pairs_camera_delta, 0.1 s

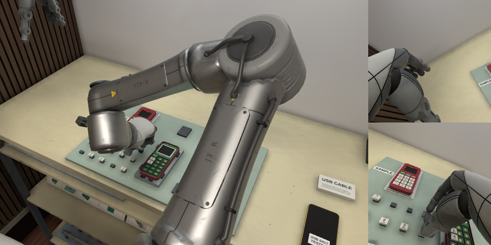R -135 67 813, -15 58 80, 57 -60 55, 0, tips 18 40 123, 19 60 124, 7 47 75, -11 45 65. L -357 -238 741, -2 76 64, -32 61 -73, 104, tips 9 10 133, 25 -112 135, 7 -113 135, -11 -113 131. Camera 628, 2 -76 -65

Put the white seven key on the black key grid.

R: position x=+14 y=+16 z=-18 rotation rx=-0.3 ry=-0.1 rz=+1.1 thumb thumb_x=+0 thumb_y=+4 thumb_z=-1 index index_x=+1 index_y=-4 index_z=-2 middle middle_x=+0 middle_y=+0 middle_z=+0 ring ring_x=+0 ring_y=+0 ring_z=+0 | L: position x=+0 y=+0 z=+0 rotation rx=+0.0 ry=-0.1 rz=+0.1
